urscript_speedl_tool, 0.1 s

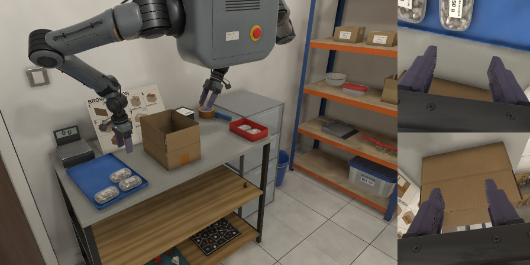R 18 488 1327, -43 85 -32, 59 0 -80, 57. L -351 584 1063, 0 100 0, -68 1 73, 70. Base. Camera 714, -2 44 90, 100 3 0

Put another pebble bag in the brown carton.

speedl(in_tool([0.000, 0.000, 0.000, 0.00, 0.00, 0.00]), a=5) # right
rq_move(101) # right
speedl(in_tool([0.163, -0.060, 0.193, -0.05, 0.04, -0.22]), a=5) # left
rq_move(64) # left
set_base([0.000, 0.000, 0.00])
